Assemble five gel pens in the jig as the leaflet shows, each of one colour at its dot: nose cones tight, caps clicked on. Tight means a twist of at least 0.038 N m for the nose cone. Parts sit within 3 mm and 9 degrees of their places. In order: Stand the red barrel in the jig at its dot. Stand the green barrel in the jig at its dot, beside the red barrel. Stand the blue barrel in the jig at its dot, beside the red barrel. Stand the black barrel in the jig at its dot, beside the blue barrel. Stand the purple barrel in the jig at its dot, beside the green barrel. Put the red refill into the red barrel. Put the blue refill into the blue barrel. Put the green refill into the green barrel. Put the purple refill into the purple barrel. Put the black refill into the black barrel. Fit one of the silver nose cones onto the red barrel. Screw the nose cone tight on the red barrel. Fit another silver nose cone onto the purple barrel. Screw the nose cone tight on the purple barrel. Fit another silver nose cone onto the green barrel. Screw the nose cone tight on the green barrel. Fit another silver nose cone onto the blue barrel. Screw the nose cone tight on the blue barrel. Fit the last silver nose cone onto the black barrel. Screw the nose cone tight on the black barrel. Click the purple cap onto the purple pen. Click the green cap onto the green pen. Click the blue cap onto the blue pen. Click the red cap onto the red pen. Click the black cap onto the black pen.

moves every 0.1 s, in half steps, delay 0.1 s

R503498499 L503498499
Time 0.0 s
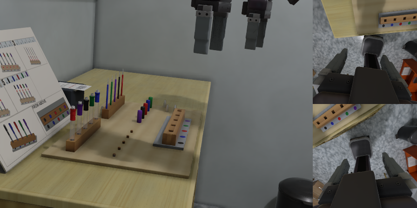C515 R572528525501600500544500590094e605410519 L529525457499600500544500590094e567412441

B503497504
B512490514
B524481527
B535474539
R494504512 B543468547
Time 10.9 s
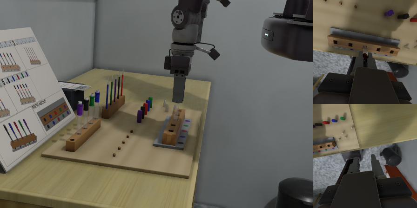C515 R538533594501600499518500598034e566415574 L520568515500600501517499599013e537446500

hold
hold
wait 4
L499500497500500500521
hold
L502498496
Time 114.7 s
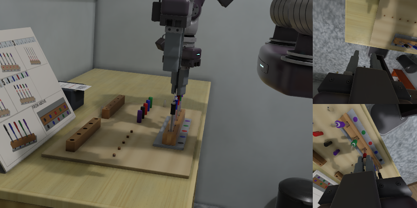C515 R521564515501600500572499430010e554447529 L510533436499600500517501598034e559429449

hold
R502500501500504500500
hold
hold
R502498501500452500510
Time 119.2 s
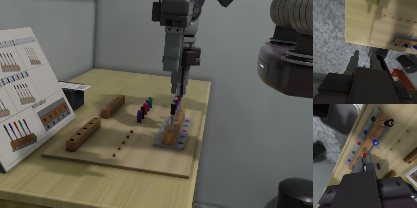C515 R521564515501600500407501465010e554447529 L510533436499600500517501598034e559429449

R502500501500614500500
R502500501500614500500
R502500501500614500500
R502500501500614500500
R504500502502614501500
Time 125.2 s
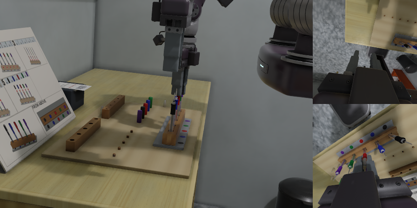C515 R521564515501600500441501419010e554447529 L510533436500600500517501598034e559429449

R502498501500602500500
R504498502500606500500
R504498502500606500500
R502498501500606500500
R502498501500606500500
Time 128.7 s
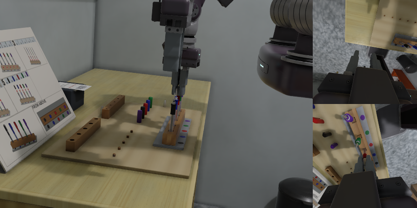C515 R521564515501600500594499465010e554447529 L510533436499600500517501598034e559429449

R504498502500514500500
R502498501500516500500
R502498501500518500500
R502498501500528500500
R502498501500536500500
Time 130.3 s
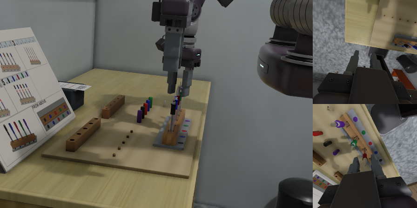C515 R521564515501600500585499447034e554447529 L510533436499600500517501598034e559429449

R502498501499450502500
R502500501500408500500
R502500501500390500500
R502498501500386500500
R504498502500386500500
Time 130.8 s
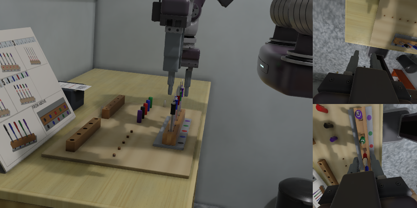C515 R521564515501600500600499509034e554447529 L510533436499600500517501598034e559429449

R504498502500386500500
R504498502498386499500
R502494501498396499500
R502478501500434500500
R503460504500470500500
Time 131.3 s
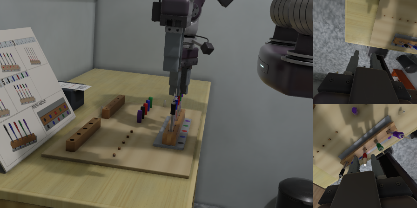C515 R521564515501600500548500588034e555446529 L510533436500600500517501598034e559429449

R503442508500484500500
R502434519500482500500
R500444540500478500500
R496464565500476500500
R494488587500474500500
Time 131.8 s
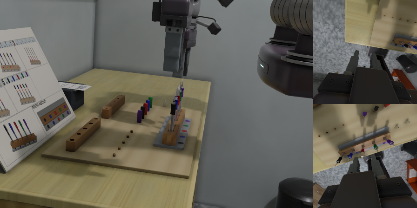C515 R520550521500600500530500595034e562438536 L510533436499600500517500598034e559429449

R493506602502470501500
R494518612502468501500
R494522614503468499500
R493524615503468499500
R493524615502466501500
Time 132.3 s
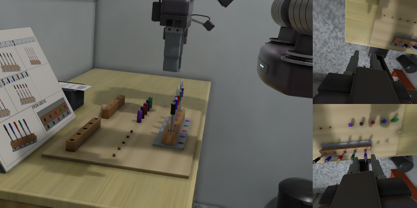C515 R518552548501600499502501600034e558439550 L510533436499600500517500598034e559429449

R494524616502466501500
R494526614504466502500
R494532605504468502500
R495540589502472501500
R497552568502476501500
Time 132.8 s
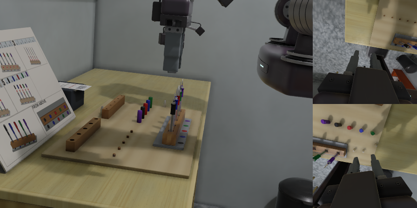C515 R516560576501600498472502596034e553446566 L510532436499600500517501598034e559429449

R500562545504478502500
R500570522504478502500
R501570507502480501500
R502552501
R503532499
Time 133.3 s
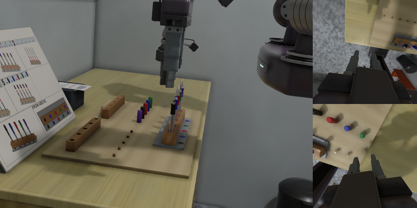C515 R515577584501600499453502588034e546459572 L510532436499600500517501598034e559429449

R502514501502500501500
hold
hold
hold
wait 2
R501498498
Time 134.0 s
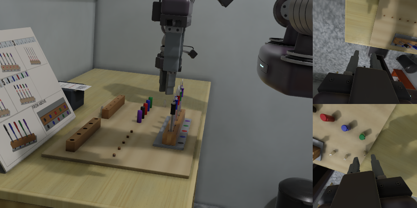C515 R515580584501600500453501588034e545460572 L510532436499600499517501598034e559429449

hold
hold
R503502499
R503512499
R501524498
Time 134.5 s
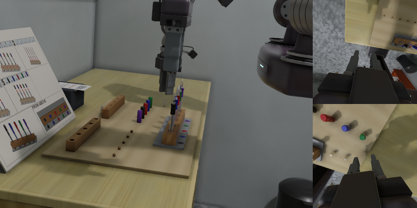C515 R515581583501600500453501588034e544461572 L510532436499600499517501598034e559429449

R500536500
R502542501
R502538501
R503530499
R503518499
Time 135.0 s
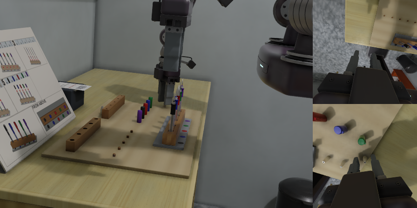C515 R515590583501600499453501588034e541469573 L510532436499600499517501598034e559429449

R503510499
hold
R500500500
R500498500500500500466
hold
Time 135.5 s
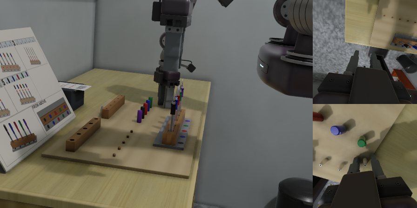C515 R515592583501600500453501588025e540470574 L510532436499600499517501598034e559429449

hold
hold
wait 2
R503482499499496502500
R503462495499490502500
R506440479500478500500
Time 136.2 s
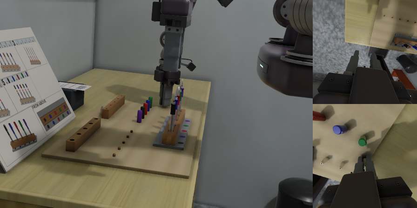C515 R515588583500600499450501587010e542467573 L510533436500600499517501598034e559429449

R512428459501468498500
R515430440501462498500
R518438430500460500500
R518442426498460499500
R520442425498460499500
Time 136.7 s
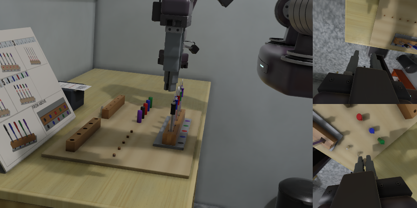C515 R519571568500600500425500566010e549451561 L510533436500600499517501598034e559429449

R519444427498460499500
R520444425498460499500
R519444424498460499500
R519444427498460499500
R519456433499466497500
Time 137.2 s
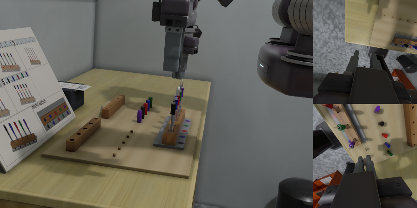C515 R523557549499600501406499535010e559440549 L510533436500600499517501598034e559429449

R515470445499474497500
R510492463498484499500
R505508482
R503510495
R503504499
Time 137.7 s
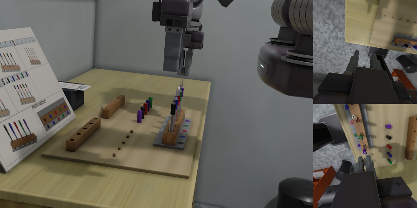C515 R525555541500600500403500523010e561438544 L510533436499600500517501598034e559429449

hold
hold
hold
R502504501
R502508501
R502510501
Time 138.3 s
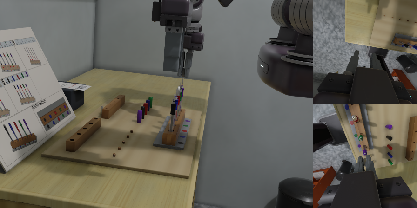C515 R525556540501600500403501523010e561439544 L510533436499600500517501598034e559429449

R500510500
R503510499
R503510499
R502510501
R502510501
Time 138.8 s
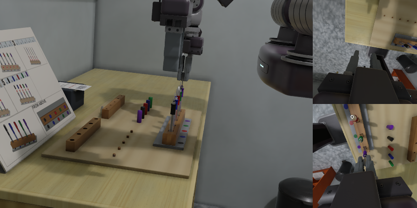C515 R525559540500600500403500523010e558441544 L510533436499600500517501598034e559429449

R504510502
R504510502
R502510501
R502510501
R502510501
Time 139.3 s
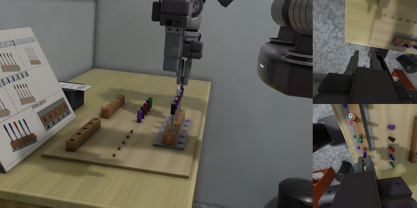C515 R525562540501600500403501523010e556443544 L510533436499600500517501598034e559429449

R502510501
hold
hold
hold
hold
R503500499500546500500
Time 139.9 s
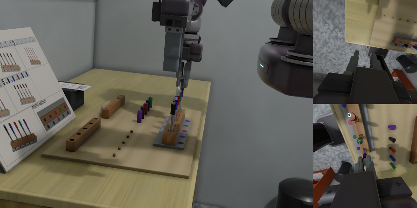C515 R525564540500600500403500523010e556444544 L510533436499600500517501598034e559429449

R503500499500592500500
R502500501498612499500
R502500501498612499500
R502500501498614499500
R502500501500614500500
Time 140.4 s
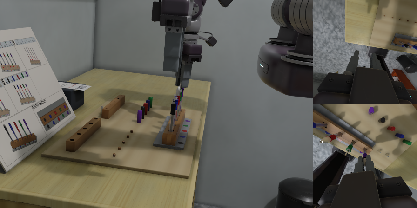C515 R525564540500600500462500592010e555444544 L510533436499600500517501598034e559429449

R502498501500614500500
R502498501499614502500
R502500501497614501500
R502500501497614501500
R502498501498612499500
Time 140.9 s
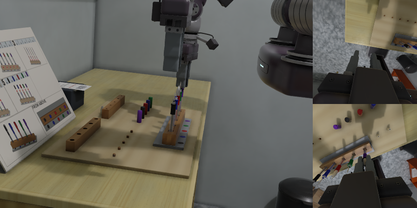C515 R525564541500600500561500579010e555444544 L510533436499600500517501598034e559429449

R502498501500612500500
R502498501500614500500
R503498499499614502500
R503498499499614502500
R502498501499614502500
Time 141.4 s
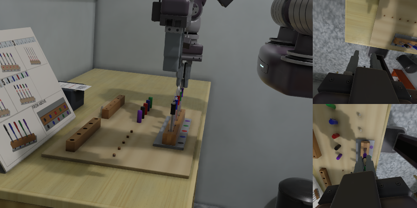C515 R525564541500600500599500488010e555444544 L510533436499600500517501598034e559429449

R502498501498614499500
R502498501498614499500
R503498499500612500500
R503498499500606500500
R503498499499568502500
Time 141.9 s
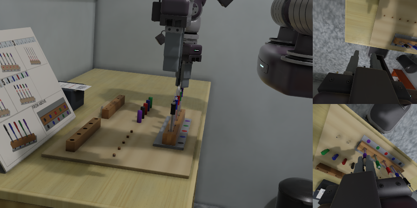C515 R525564541501600500542500409010e555444544 L510533436499600500517501598034e559429449

R502498501499526502500
hold
R502498501500500500500
hold
hold
R502498501500454500510
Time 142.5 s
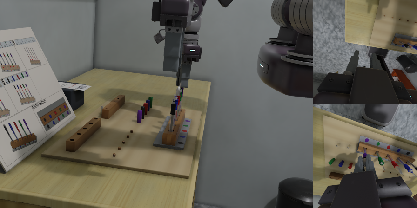C515 R525564541500600500531500405010e555443544 L510533436499600500517501598034e559429449

R502498501500408500509
R503500499500388500500
R503500499500386500500
R502498501500386500500
R504498502500388500500
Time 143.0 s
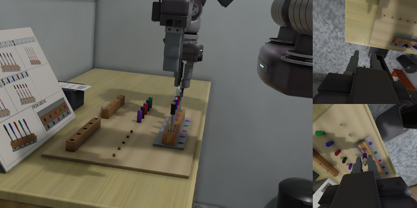C515 R525564541501600500595499470019e555444544 L510533436499600500517501598034e559429449

R504498502499388502500
R502498501499384502500
R502498501500384500500
R503500499502386501500
R503500499500386500500
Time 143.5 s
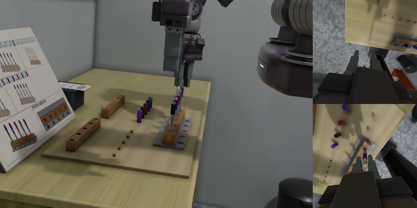C515 R525564541500600500574500567019e556444544 L510533436499600500517501598034e559429449

R502498501500386500500
R502498501500386500500
R502498501502386501500
R502498501502386501500
R502498501500386500500
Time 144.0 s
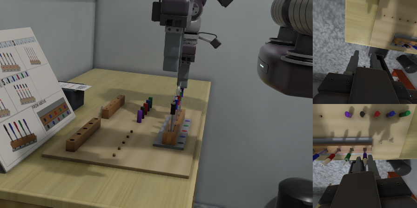C515 R525564541500600500479500598019e556444544 L510533436499600500517501598034e559429449

R502498501500386500500
R502500501500388500500
R504500500500386500500
R504498500500386500500
R502498501502384501500
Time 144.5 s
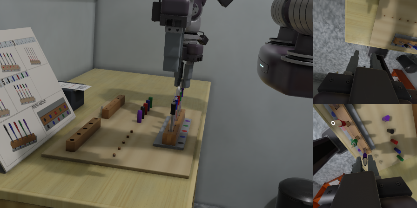C515 R525564541501600500405501532019e555444544 L510533436499600500517501598034e559429449

R502498501502386501500
R502498501500386500500
R502498501500386500500
R502500501499386502500
R502500501499386502500
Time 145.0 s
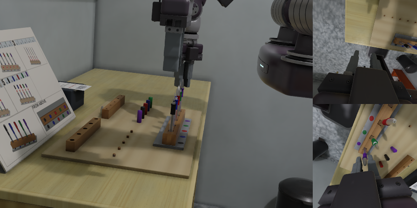C515 R525564541501600500425500434019e555444544 L510533436499600500517501598034e559429449

R502498501500386500500
R502498501500394500500
R503498499500432500500
hold
R502498501499496502500
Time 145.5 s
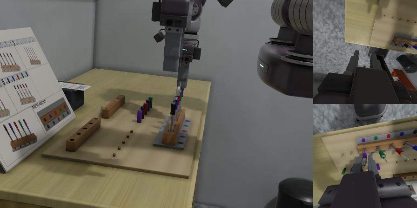C515 R525564540501600500487500401019e555444544 L510533436499600500517501598034e559429449

hold
hold
R504498502500548500481
R504498502500594500500
R503498499500612500500
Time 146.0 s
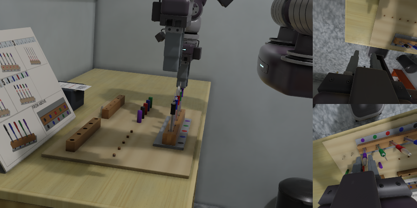C515 R525564541500600500456500410019e556443544 L510533436499600500517501598034e559429449

R503500499500612500500
R502500501500614500500
R502498501500614500500
R502498501498614499500
R502498501498614499500
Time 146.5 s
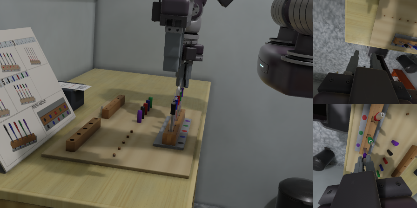C515 R525564541500600500400500493010e556444544 L510533436499600500517501598034e559429449

R502498501500614500500
R503498499500614500500
R503498499500614500500
R502498501498614499500
R502500501498614499500
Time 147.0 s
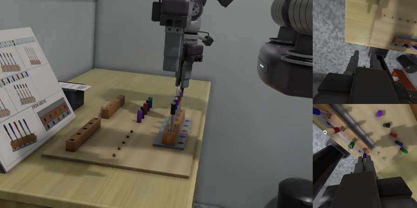C515 R525564541500600500443500582010e555444544 L510533436499600500517501598034e559429449

R502500501498614499500
R503498499500614500500
R503498499500614500500
R503498499499614502500
R502498501499614502500
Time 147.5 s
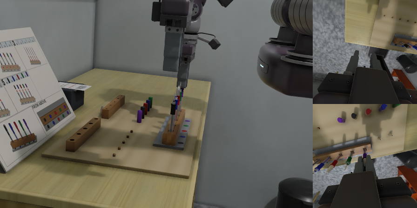C515 R525564541500600500543499590010e555444544 L510533436500600500517501598034e559429449

R502498501497614501500
R502498501497614501500
R503498499500614500500
R503498499500614500500
R503498499500612500500
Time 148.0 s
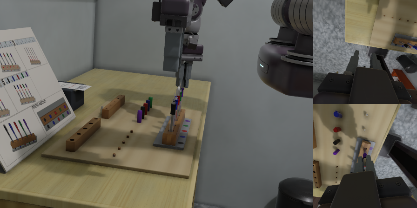C515 R525564541501600500600499509010e555444544 L510533436499600500517501598034e559429449

R502498501499614502500
R502498501499614502500
R502498501499614502500
R503498499500614500500
R503498499500606500500
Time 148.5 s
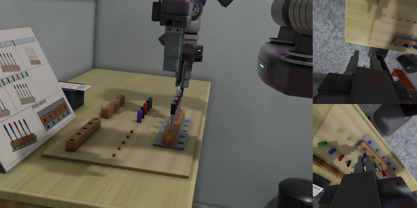C515 R525564541501600500558500418010e555444544 L510533436499600500517501598034e559429449

R502498501499568502500
hold
R502498501500504500500
hold
hold
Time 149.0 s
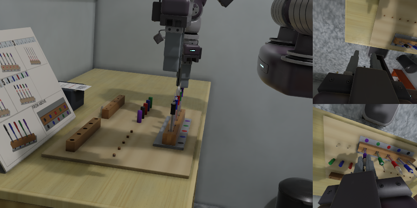C515 R525564541501600500531500405010e555444544 L510533436499600500517501598034e559429449

R503500499500454500510
R503500499500408500509
R502498501499386502500
R502498501499386502500
R502498501500386500500
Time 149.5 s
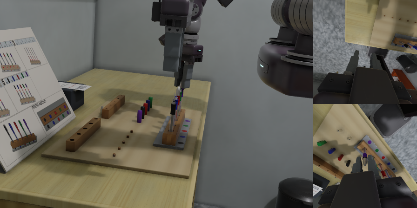C515 R525564541500600500587500451019e555444544 L510533436499600500517501598034e559429449

R502498501500386500500
R502498501500386500500
R504500502500386500500
R504500502500386500500
R502498501500386500500
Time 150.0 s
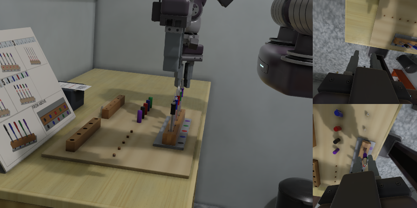C515 R525564541501600500586500551019e555444544 L510533436499600500517501598034e559429449

R502498501500386500500
R503498499500386500500
R503498499500386500500
R502498501502386501500
R502498501502386501500
